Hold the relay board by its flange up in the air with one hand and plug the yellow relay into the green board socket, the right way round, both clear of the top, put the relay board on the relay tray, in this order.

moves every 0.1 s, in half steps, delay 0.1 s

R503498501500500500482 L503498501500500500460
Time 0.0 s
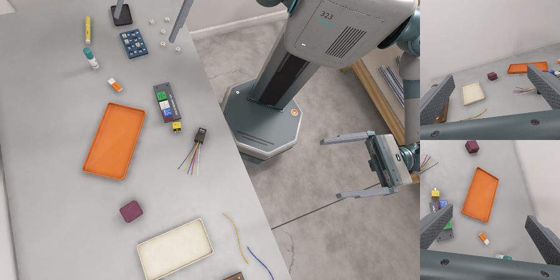C571 R468627363461573444410457507128e467611473 L587642280401507488488506599128e711697305

R503500501499502498500 L497498499497498499460
R501504502497506495500 L490498498492496497460
R500512500494512487500 L473500495483494493460
R497518499489520478500 L454500492474490488463
R496526497486526471500 L441500489467486483500
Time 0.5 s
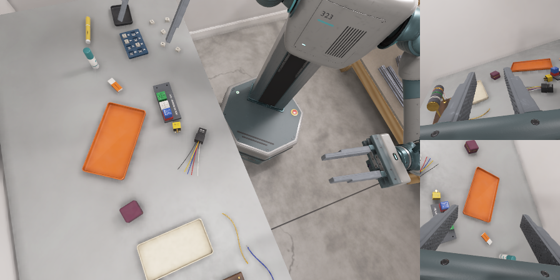C571 R468629363462574445408463514110e467612474 L583643279402509484486515598040e707696303

R496530497486530467500 L433500491463484478500
R496532497486532467500 L432500493460484477500
R498532496486532467500 L434500497459486476500
R498532496486532467500 L438500501460486473500
R501534497486532467500 L442500504460486473500
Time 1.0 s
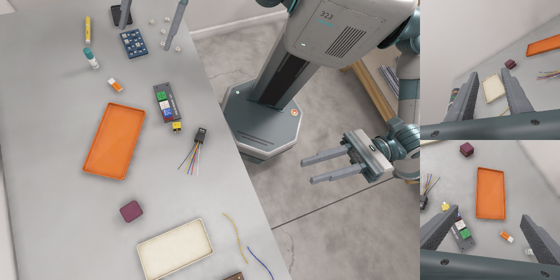C571 R467636361468577445408490539110e469612476 L567643278407520469481546587040e690691294

R501534497488534466500 L444502508461486470500
R501534497488534466500 L445502511463488469500
R501534497490534465500 L447502515462490468500
R501534497490534465500 L451502518464490467500
R502532499490536465500 L453502523464490467500
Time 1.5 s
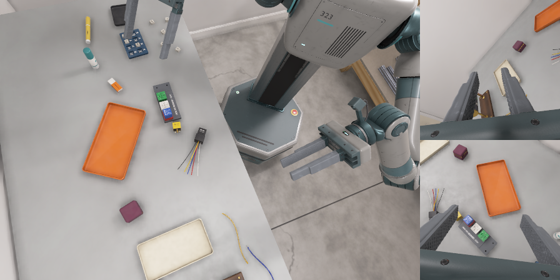C571 R467643361474580446419513558110e470612478 L556644279415529456487569572040e672681286

R502532499490536465500 L455502527465492466500
R504532498490536467500 L458502532466492463500
R504534498490536467500 L461502535466494463500
R505536497492536466500 L463502538468494462500e412402481
R504536500492536466500 L465504542470494461500e419376480
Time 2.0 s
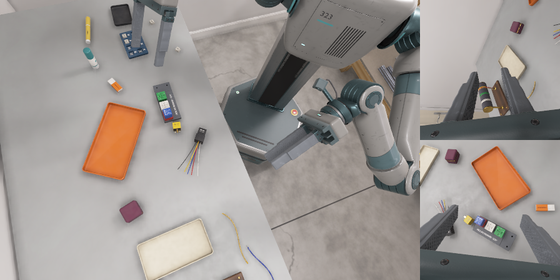C571 R467651360481582447446536576110e471611479 L546645286427538443505586551040e654667281

R506534499495536467500 L467504547469494460500e421350481
R506534499495536467500 L471504550471496459500e420340492
R506534499495536467500 L475504553473496458500e418334505
R506536499495536467500 L476504556474498457500e411332524
R509534500495536467500 L480504554478498460500e419344531
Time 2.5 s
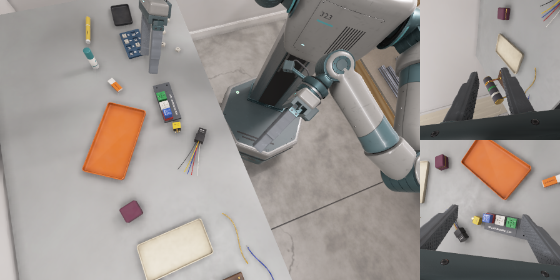C571 R467658359487584448474548584110e471611479 L540646295440544433527590535040e637635280

R509536500498536468500 L486502549482498464500e429366537
R509536500498538468500 L493502537488498475500e448398535
R510536497499538467500 L498500523494500483500e471432523
R511536499499538467500 L501500511498500492500e488458512
R511536499499538467500
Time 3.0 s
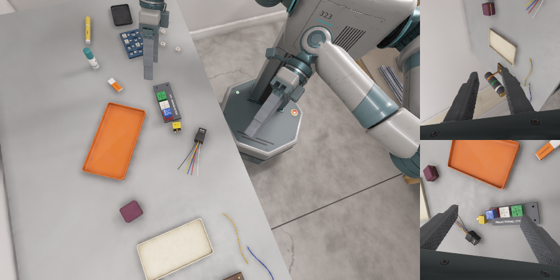C571 R469667359494586450512551585110e470611478 L537647302449548429543586527040e627614285

R512536501499538467500
R510536502500538469500
R512536501502538468500
R512536501502538468500
R513536500502538468500
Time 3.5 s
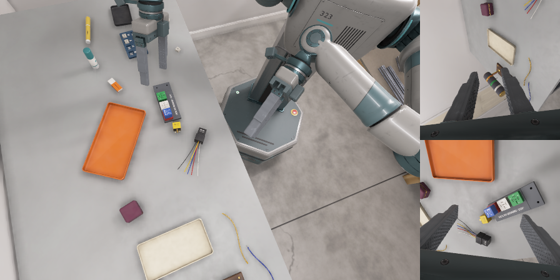C571 R470675359501587451545543578110e469611477 L537647302449549429543586528040e627613286

R514536502503538470500e492510488
R514536502505538469500
R514538502505538469500
R514538502505538469500
R514538502506538471500
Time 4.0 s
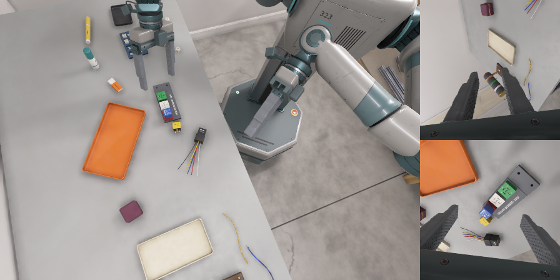C571 R472682359507588453570529565110e468612475 L537647302449549429543586528040e627613286

R517538503507538470500
R517538503507538470500
R517536503507538470500
R517536503508538471500
R515530504508532476500
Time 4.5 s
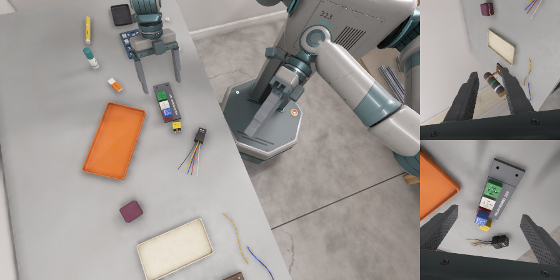C571 R476691359514588455591507541110e466613473 L537647302449549429543586528040e627613286

R513522503506524481500
R508514503504514489500
hold
hold
hold
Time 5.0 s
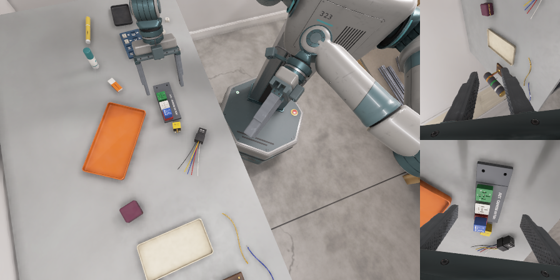C571 R477694360516588456594500534110e466613472 L537647302449549429543586528040e627613286

hold
R503498501500500500500
hold
R505496502 L505496502
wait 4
R504510494500500500474
R505524487
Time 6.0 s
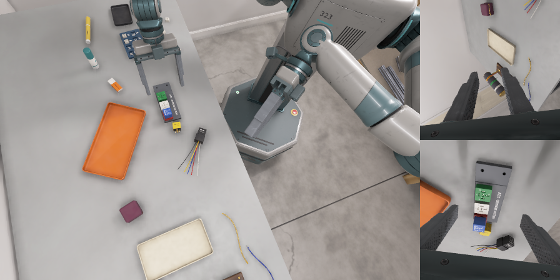C571 R477694360516588456594500534093e466613472 L538647302449549429543586528040e627613286

R507546474
R506560466
R508562467
R508554471
R510542479
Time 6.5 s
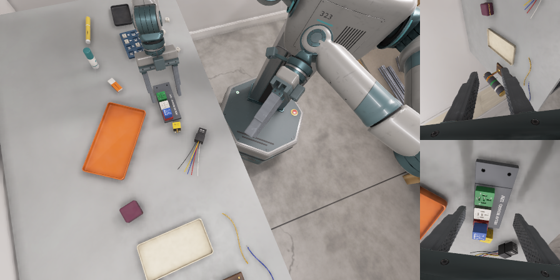C571 R478705353516588456594499534084e461620464 L538647302449549429543586528040e627613286

R508530485
R506518490
hold
R504504498
hold
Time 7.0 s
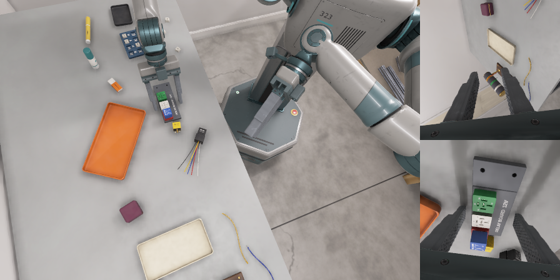C571 R479709351516588456594500534084e459623461 L538647302449549429543586528040e627613286

hold
R503498501500500500460
R503496501500500500460
R503496501500500500460
R501496502498500501490
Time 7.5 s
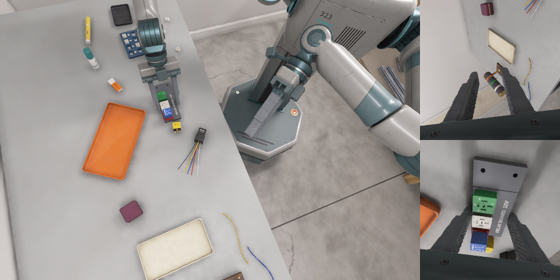C571 R479710351516588456594500534063e459623461 L538647302449549429543586528040e627613286

R501496502498500501490
R503498501500500500490
R503498501
hold
hold
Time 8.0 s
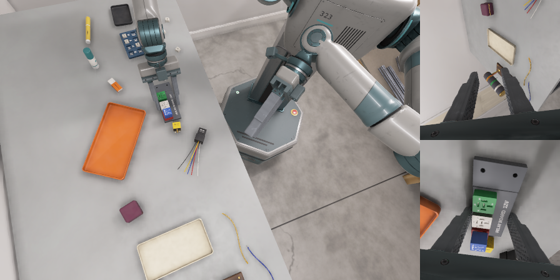C571 R479710351516588456594500534063e459623461 L538647302449549429543586528040e627613286

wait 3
R503480501
R503462501
R505428497500502500500
R510402488502504499500
R523396469506512495500
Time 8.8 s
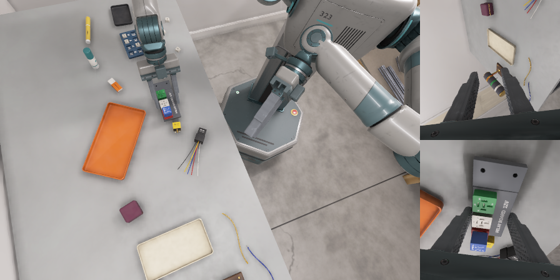C571 R479703351516588456594499533063e460621462 L538647302449549429543586528040e627613286

R537406444511520490500
R551426417516528488500 L503498501
R560440399520534486500
R565448388522540485500e458610302
R569448386522542485500e475590290
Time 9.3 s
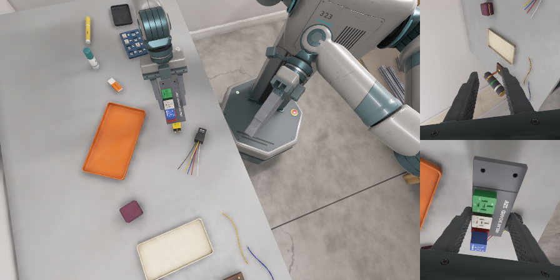C571 R488686335516592464598488513063e452637439 L538647302449549429543586528040e627613286

R571448385522542487500e492564283
R571448385522542489500
R571450385522542489500
R571450385522544489500
R569450386522544489500
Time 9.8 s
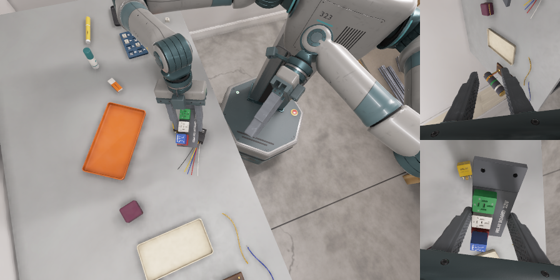C571 R501677314515595474597480484063e455646396 L538647302449549429543586528040e627613286

R571450387522544491500e554458329
R571448387522544494500e556430347
R570448388520544495500e563414360
R567450391518542496500e566408376 Le502502499
R562454398518540496500e571418390
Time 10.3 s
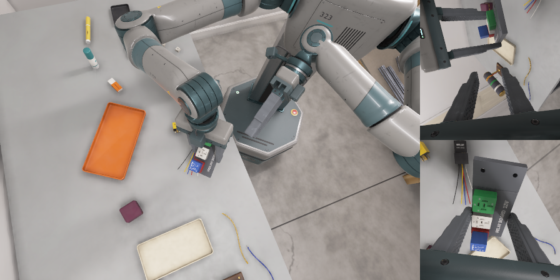C571 R516667288514598487584481449063e467634364 L538647302449549429543586528040e627613286

R548464421514532497500e563444411
R533474446508522498500e546470439
R519484471e526486467
R510490488500506500500
hold
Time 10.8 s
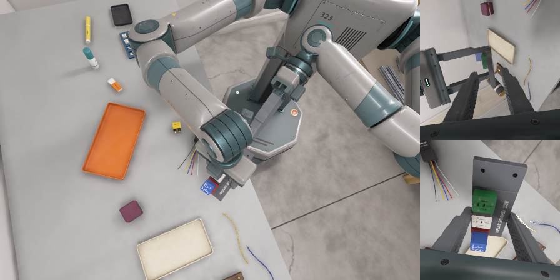C571 R523662277513599491575484436063e476626352 L538647302449549429543586528040e627613286

R503496501
hold
hold
L494506487e508492498
L483516475e514478497
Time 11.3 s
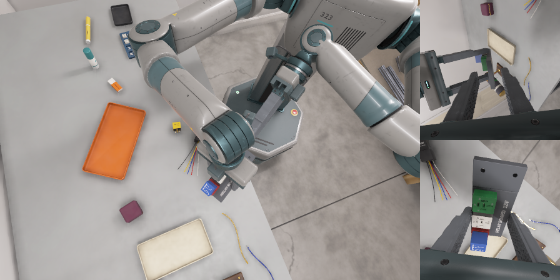C571 R523662277513599491574484435063e476626352 L537647302449549429543586528040e627612286

R503496501 L473526458499500503500e518464500
L467532451e517474498
L468532449e513494496
L470530452
L477522462
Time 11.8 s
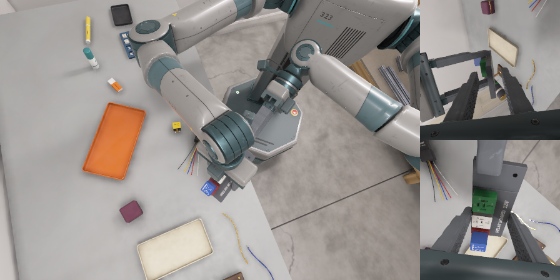C571 R523662276513599491574484435063e476626352 L532653293449548429542586527040e629608286

L483516475
hold
L498504496
hold
hold
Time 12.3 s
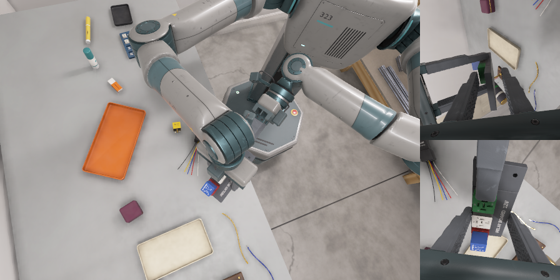C571 R523662276513599491574484435063e476626352 L528656289448548429542586527040e629610285

hold
L503496501500500500460
hold
hold
hold
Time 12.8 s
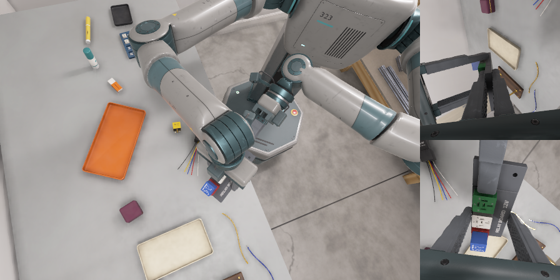C571 R523662276514599491574484435063e476626352 L528656289448548429542586527010e629610285

hold
hold
R503498501500500500537
hold
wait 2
R494480496e504478498
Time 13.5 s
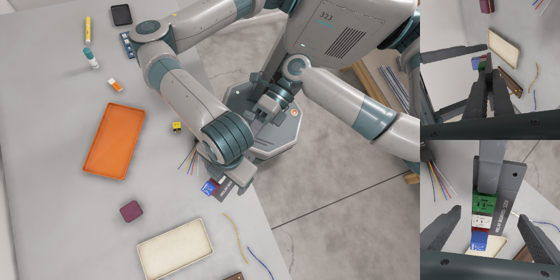C571 R523662276514599491574484435100e476626352 L528656289449548429543586528010e629610285

R478446486e508448498
R460418482499498503470e513424498
R452408488499494503500e512416505 L503496501501502502500
R449432514498484505500e496440520 L500490496503506501500
R450474552499472507500e471476545 L498480483507516501500
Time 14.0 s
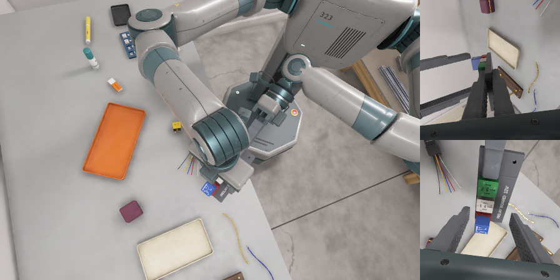C571 R515649274513599492577485438070e477613353 L528656289448549430543586528010e630610285

R448516586498462510500e449494572 L495468471512526501500
R451544604500456509500e438510591 L494460461516536501500
R454562614501454511500 L494452456519542502500
R456574615503452510500 L497448453520544504500
R458582614503452510500 L496444451521546506500
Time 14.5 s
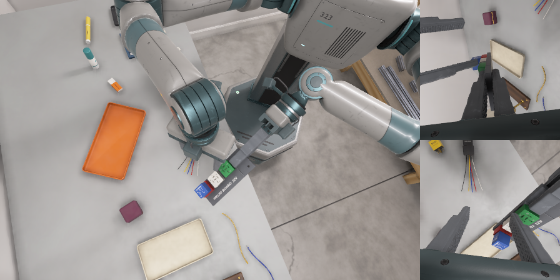C571 R505655291509599493591489460070e464615371 L527650282435555447549583527010e649609279

R458588610502454508500 L496444451521546506500
R459592607504456507500 L494442452519546506500
R460596604504458507500 L495440453520546508500
R461600602504458507500 L496438451518546509500
R462602599504460507500 L498438450519544511500
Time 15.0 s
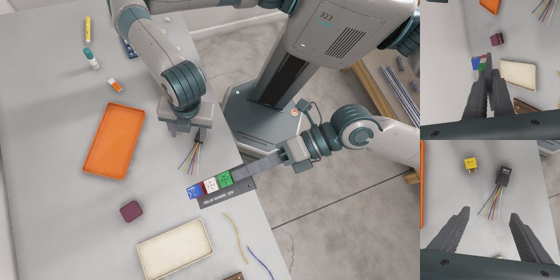C571 R495677315504600497600496494070e455626391 L525639271421559483556580522010e663610277

R465600593504462507500e481538588 L498438450519544511500e502532495
R469594582505466506500 L499438452519544511500e462554494
R478574564504474505500 L498438454517544512500
R485550543504482503500 L499442456517544512500
R494526523 L500448460517540512500
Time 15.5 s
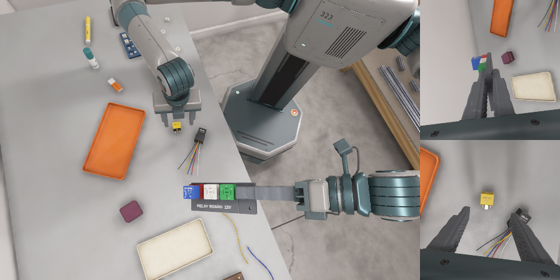C571 R489694329500600500599500515070e452633406 L525628262418555514557581516010e656619276

R499510512500496500500 L503456470514534511500
L505470482509522509500
L505482491504512505500
L504490498
hold
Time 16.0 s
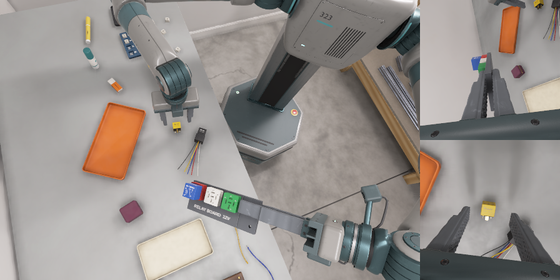C571 R488696331500600500598500518070e451633408 L525622256420549533555583511010e645619278

hold
hold
R500518500500500500476 L504498503499500503500
R497538499
R496554500501500502500
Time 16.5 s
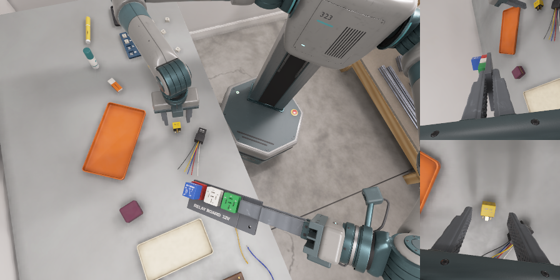C571 R488699331500600500598500518046e451634408 L524621256420549533555583511010e645619278

R498556501 L503496501501500502500
R500552500
R503544501
R503532501
R503520501
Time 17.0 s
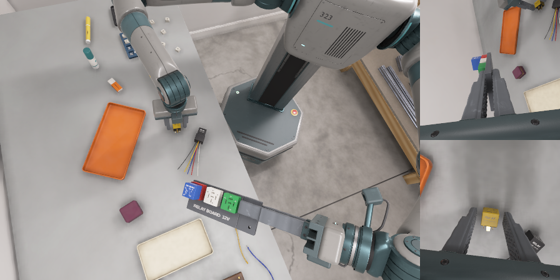C571 R487710331500600500598500518046e452638408 L524621256419549534555583511010e645619278

hold
hold
hold
R501498502500500500460
R501496502500500500460
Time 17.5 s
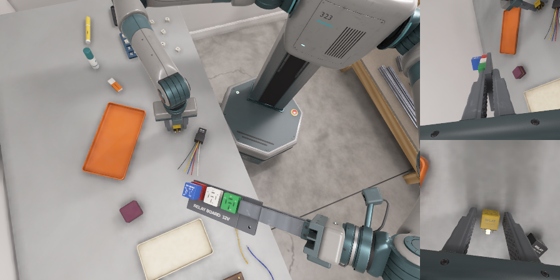C571 R487711331500600500598500518027e452639408 L524621256419549534555583511010e645619278

R501496502500500500461
hold
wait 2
R503480501
R503458501e500484496
R505424497498498501500e498472496
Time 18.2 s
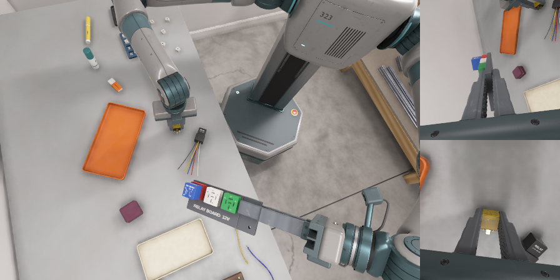C571 R487708331500600500598500518027e452638408 L524621256419549534555583511010e645619278

R508402494496494502500e498462492
R509400482490482503500
R513412471485472505500
R516426461481464507500
R518434455478460511500
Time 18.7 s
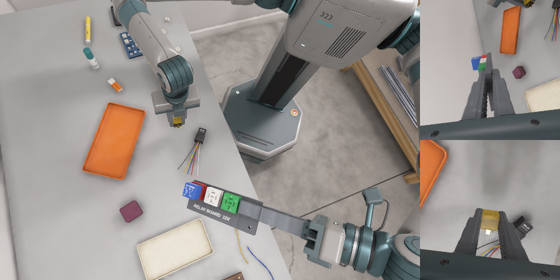C571 R489689325498600491594505533027e452631407 L524621256419549534555583511010e645619278

R519438453477458511500
R518438451476458514500
R516438452476458514500
R517436454477458516500
R519436453478458518500
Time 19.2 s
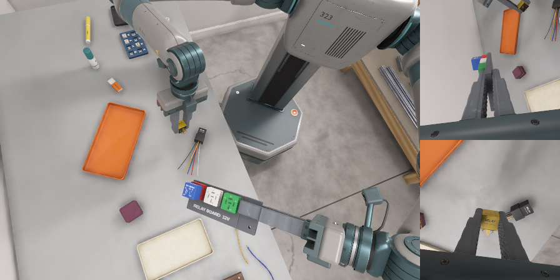C571 R492677316494596473579521557027e452628404 L524621256419549534555583511010e645619278

R519436453478458520500
R519438453479458521500
R519438453479460521500
R519436453480460523500
R519436453479462526500e506478477
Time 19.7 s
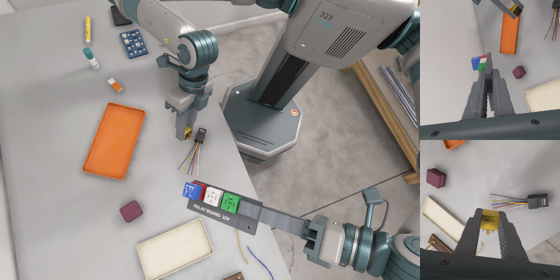C571 R495666307490591459558539571027e453625400 L524621256419549534555583511010e645619278

R519436453479462526500
R519436453480462528500
R517436454481464529500
R519434453481464529500
R519434453480466532500
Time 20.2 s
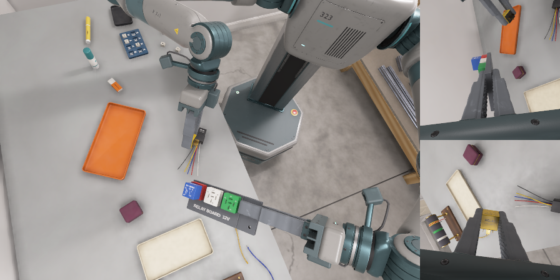C571 R499652296486581443526559577027e454621396 L524621256419549534555583511010e645619278

R520434455480466532500
R520434455481466534500
R518434455481468534500
R520434455482470536500
R520432455483470537500
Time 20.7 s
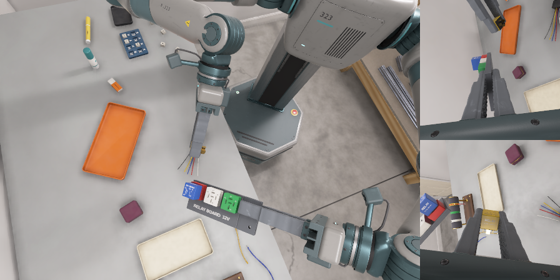C571 R502639286483569429493571570027e456618391 L524621256419549534555583511010e645619278

R520432455484472539500e511478472
R518432455484472539500e509480478
R518434455482474540500e511480477
R519434457482476540500
R521434456483476542500
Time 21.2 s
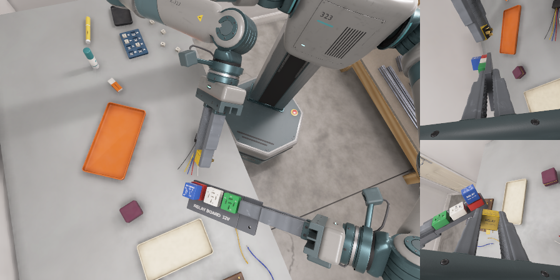C571 R506626277480554418461572557027e458613387 L524621256419549534555583511010e645619278

R521432456484478544500
R521432456485480543500
R521432456485480543500
R519432457484482544500
R519434457484484546500
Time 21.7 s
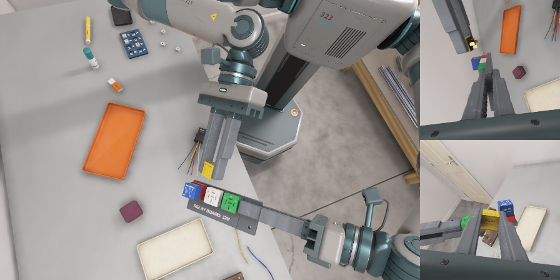C571 R509614268479541411435562544027e461609381 L524621256419549534555583511010e645619278

R520446459486486540500
R517462458488490535500
R515486459492492524500 L505496502
R513508458
R512522461
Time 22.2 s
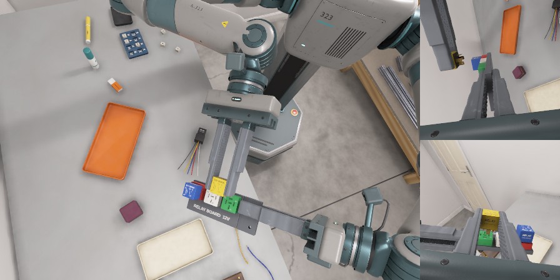C571 R512609258478529407420549534027e464608375 L524621256419549534555583511010e645619278

R509528464
R506524472
R505516484
R505508493
hold
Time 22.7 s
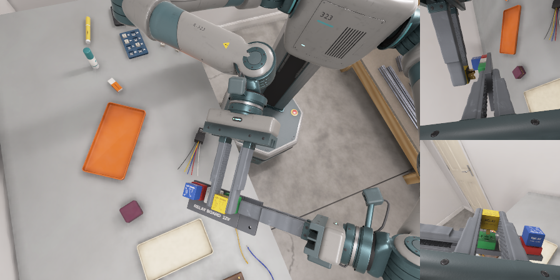C571 R513613254478528407420549534027e465610371 L524621256419549534555583511010e645619278

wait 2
R507500501498500501500 L504498503
R510504502
R511504504
R509504505499500503500
R506502504
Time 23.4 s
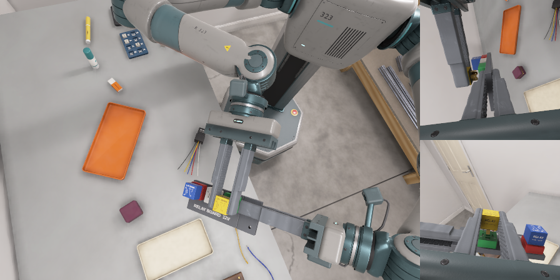C571 R514614254478528406419549534027e465611371 L524621256419549534555583511010e645619278

R506502504 L504496503
R508502503
R508504503 L503494501
R508506503 L501492502502500504500
R508506503502498499500e503500496
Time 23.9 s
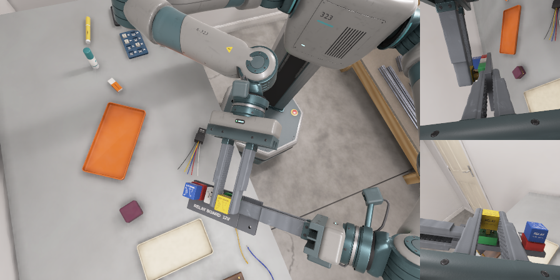C571 R514615254477527406419548534027e466612370 L524621256419549534555583511010e645619278

R513510503e501502497 L499490503501498506500
R513510503e503500496 L497486504
R515510504 L497486504502498508500
R513510503
hold
